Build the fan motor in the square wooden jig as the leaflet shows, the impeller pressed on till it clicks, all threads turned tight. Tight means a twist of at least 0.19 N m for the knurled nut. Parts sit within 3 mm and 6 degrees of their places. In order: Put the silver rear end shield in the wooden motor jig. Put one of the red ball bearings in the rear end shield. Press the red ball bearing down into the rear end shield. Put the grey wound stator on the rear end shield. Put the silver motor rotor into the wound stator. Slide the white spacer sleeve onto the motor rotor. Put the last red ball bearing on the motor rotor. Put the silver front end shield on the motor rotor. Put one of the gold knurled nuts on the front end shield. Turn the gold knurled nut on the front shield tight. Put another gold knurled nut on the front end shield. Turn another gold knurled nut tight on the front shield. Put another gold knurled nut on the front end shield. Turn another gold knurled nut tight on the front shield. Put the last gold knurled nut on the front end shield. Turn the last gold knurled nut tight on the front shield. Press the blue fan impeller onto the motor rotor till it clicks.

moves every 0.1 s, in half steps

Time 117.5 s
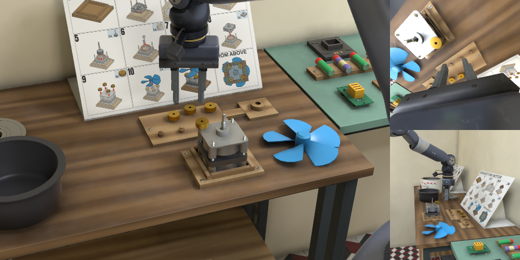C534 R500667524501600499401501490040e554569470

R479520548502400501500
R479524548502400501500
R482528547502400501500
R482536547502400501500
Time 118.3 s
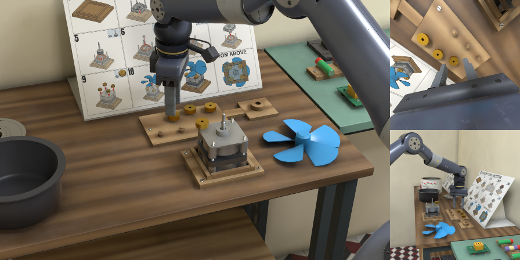C534 R492683540500600500486500401040e545588484

R501508503500488500500
hold
hold
hold
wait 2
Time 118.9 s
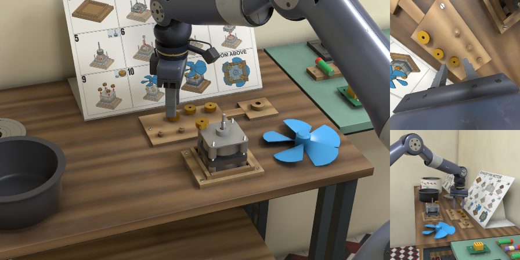C534 R492683541500600500489500401040e545589484

R502510501502502501494
R504522502
R504524500500502500500
R504518500
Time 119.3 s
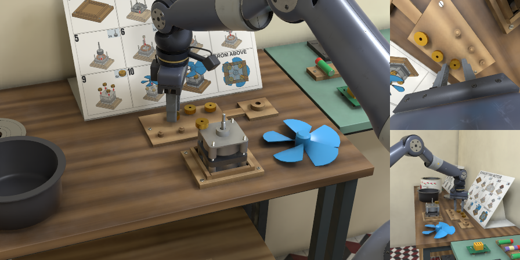C534 R493687541500600500487500401034e545590485

R503510499
hold
hold
R501498498500500500466
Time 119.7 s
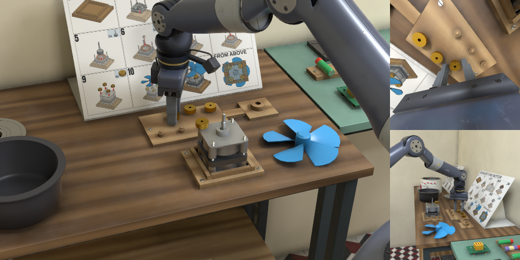C534 R493688541500600500487500401034e544591485

hold
hold
hold
hold
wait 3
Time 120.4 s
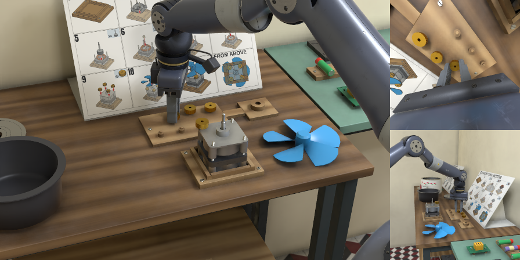C534 R493688541500600500487500401022e544591485

R509472489500486500500
R519444476500468500500
R533428460500444500500
R543424447501424498500
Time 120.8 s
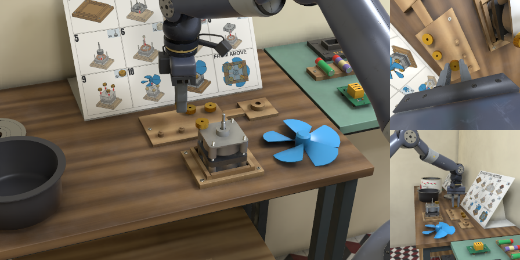C534 R498676534500600500519500402022e549581480

R548428440501416498500
R549432439501410498500
R548440440499410497500
R548444440499408497500
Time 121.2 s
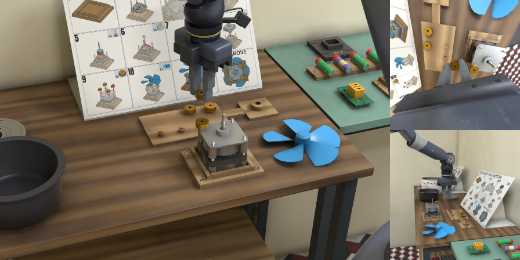C534 R508662522500600501576500435022e559565469

R550450437498406499500
R553454434498406499500
R555468430501408498500
R558486427501408498500
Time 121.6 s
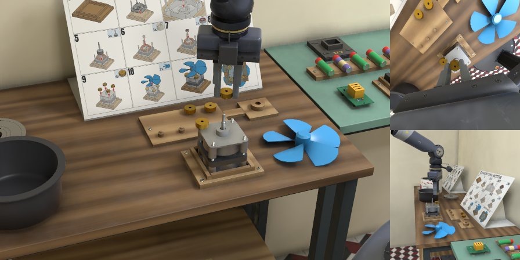C534 R520654507500600501600500501022e570555456

R552524436499416497500
R538556453498428499500
R521564472498446499500
R509552489500466500500
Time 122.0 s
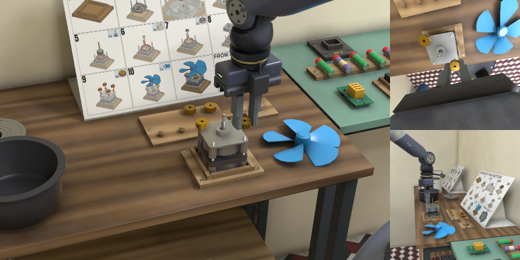C534 R527665498501600500588500547022e573552452

R503528499500484500500
hold
hold
hold
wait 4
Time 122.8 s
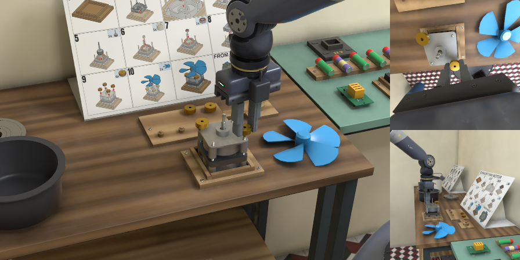C534 R527668498501600500586500551022e572553453

R501504498501500498500
R501508498
R503510499
R502510501
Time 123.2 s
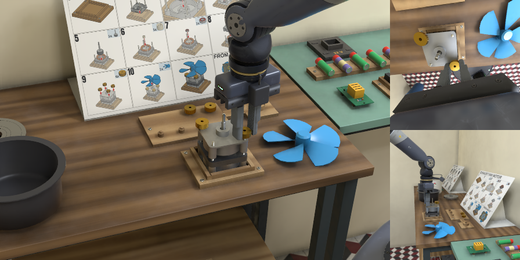C534 R527669498501600500586499551022e571554454

R502508501
hold
R500502500501500498500
hold
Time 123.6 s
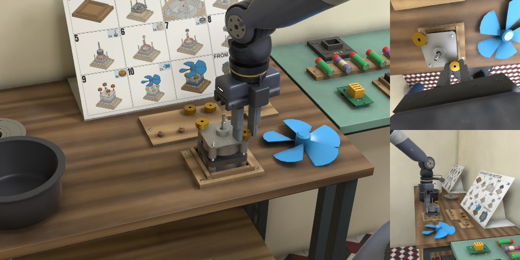C534 R527670498502600500586499551022e571554454

hold
R500502500500550500500
R500502500502598501500
R500502500503616499500
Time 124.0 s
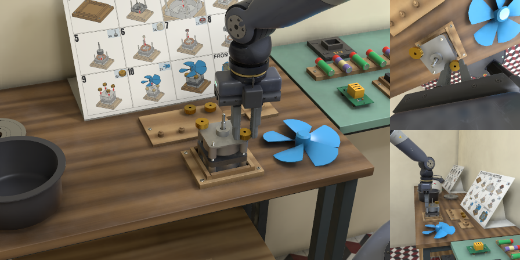C534 R527670498502600500600499507022e571554454

R500502500502618501500
R500502500502618501500
R500502500502620501500
R502502501502620501500
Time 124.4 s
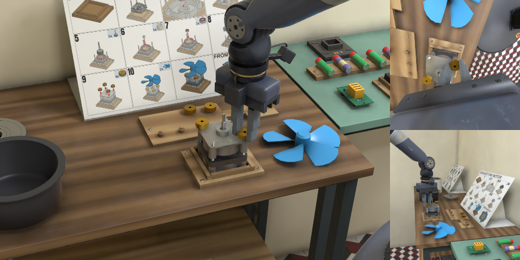C534 R527670498502600500567499426022e571554454

R502502501502618501500
R502502501502616501500
R502502501502618501500
R503502499502620501500
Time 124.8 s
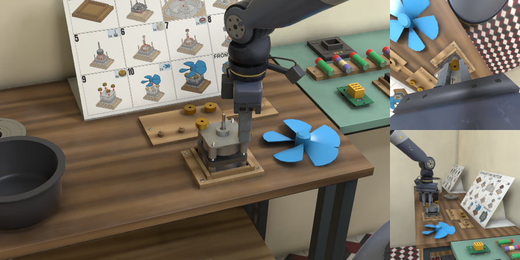C534 R527670498502600500485500401022e570554455

R503502499502618501500
R503502499502616501500
R503502499503620499500
R501502498503620499500
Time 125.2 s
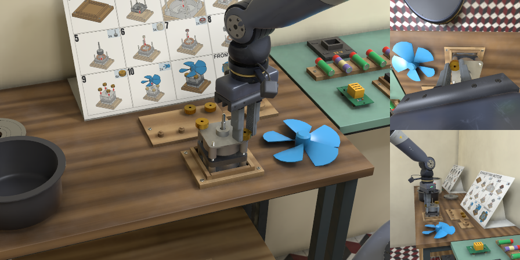C534 R527670498502600500414501449022e570554455

R501502498502618501500
R501502498502618501500
R501502498502620501500
R501502498502620501500
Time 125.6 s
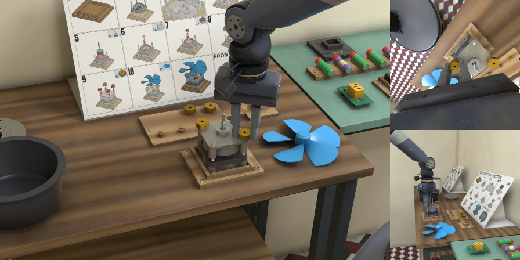C534 R527670498502600500406502534022e570554455

R501502498502620501500
R501502498502618501500
R498502499502618501500
R498502499502618501500
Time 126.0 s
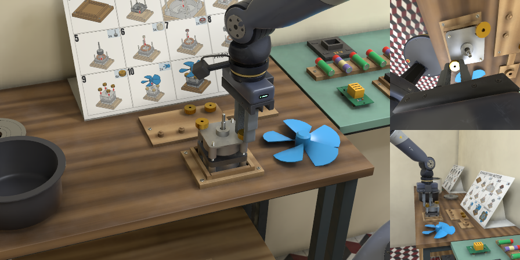C534 R527670498502600500467501594022e570554455

R498502499502618501500
R498502499502620501500
R500502500502602501510
R499502502502518501508
